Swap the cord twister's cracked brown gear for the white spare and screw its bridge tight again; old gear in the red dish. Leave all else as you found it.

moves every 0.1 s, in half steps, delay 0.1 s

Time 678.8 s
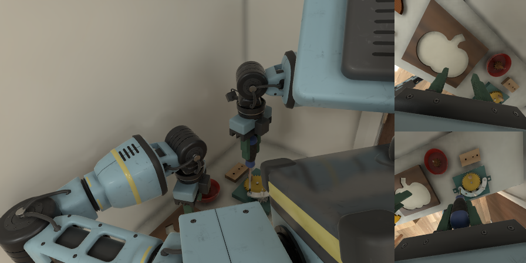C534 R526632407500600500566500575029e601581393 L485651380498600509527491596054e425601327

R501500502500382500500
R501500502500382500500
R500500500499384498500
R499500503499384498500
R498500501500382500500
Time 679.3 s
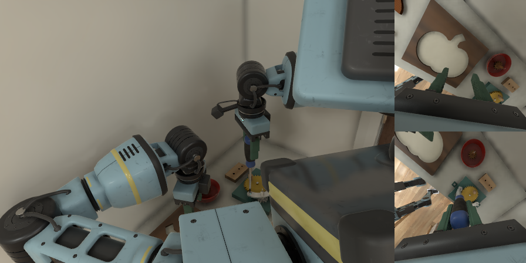C534 R526632407500600500463500593029e601583394 L485651380498600509527491596054e425601327

R498500501500382500500
R500498500502384499500
R498498501501384497500
R498500501499382498500
R498502501499390498500
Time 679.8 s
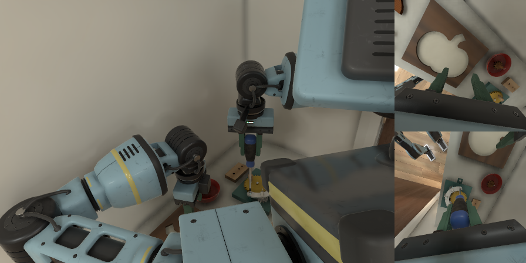C534 R525632407500600500400500509029e600584394 L485651380498600509527491596054e425601327

R500508500500432500500
R500514500500484500500
R500510500500546500500
R502504499500594500500e504494499
R502504499500614500500
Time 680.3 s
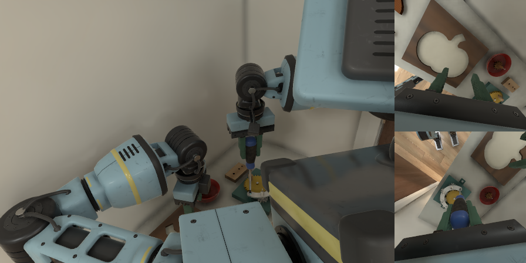C534 R525634407500600500400500492029e600586394 L485651380498600509527491596054e425601327

R502504499501618502500
R502504499501618502500
R502504499499618503500
R500504500498618501500
R499504498498616501500
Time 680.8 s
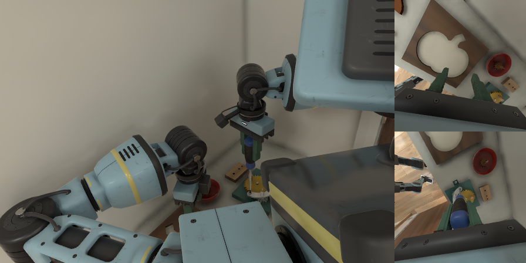C534 R526634407500600500448500585029e601584394 L485651380498600509527491596054e425601327

R499504498501618502500
R499504498501618502500e502488499
R499504498499618503500
R497504499499618503500
R497504499501618502500
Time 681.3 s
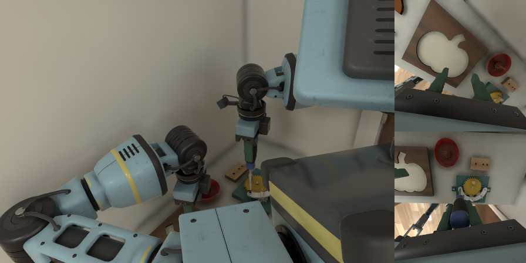C534 R526634407500600500543500590029e601582394 L485651380498600509527491596054e425601327

R497504499501616502500
R496504501501616502500
R496504501501618502500
R497504502501618502500
R498504501501616502500
